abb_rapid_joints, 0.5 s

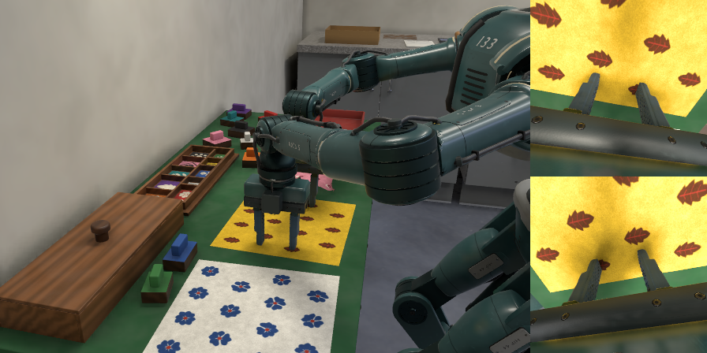R joints 76 4 -89 79 -103 87 -14, 447 52 13, 0 0 -100, 100 -2 0, 52. L joints 80 51 -93 102 81 -80 -40, 454 233 13, 0 -1 -100, -100 3 0, 52. Torso joints 317. Base. Camera 279 1020 490, 22 -89 -40, -97 -24 0
T_ROB_R: MoveAbsJ [76.3,4.4,-89.0,79.3,-103.4,87.3,-13.6], vmax, fine, tool0;
T_ROB_R: g_MoveTo 51.7;
T_ROB_L: MoveAbsJ [79.7,50.6,-93.1,101.9,81.5,-80.4,-39.7], vmax, fine, tool0;
T_ROB_L: g_MoveTo 51.6;
Set_torso [317.1];
Set_base [0.0,0.0,0.0];

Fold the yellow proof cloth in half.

T_ROB_R: MoveAbsJ [76.1,4.3,-89.1,79.3,-103.5,87.1,-13.6], vmax, fine, tool0;
T_ROB_R: g_MoveTo 47.7;
T_ROB_L: MoveAbsJ [79.4,50.5,-93.2,101.9,81.3,-80.2,-39.6], vmax, fine, tool0;
T_ROB_L: g_MoveTo 47.3;
